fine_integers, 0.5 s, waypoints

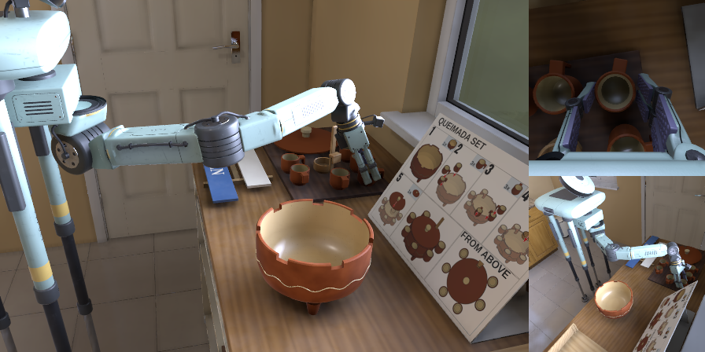R 954 -43 53, 41 -7 -91, -16 -99 0, 59. Base. Camera 420 -1077 629, 20 86 -47, 97 -22 1
95426,-4251,5314,30242,-2373,6628,5871,0,0,0

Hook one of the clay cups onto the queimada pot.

95651,-4245,4221,30250,-2382,6638,4670,-8,-12,0
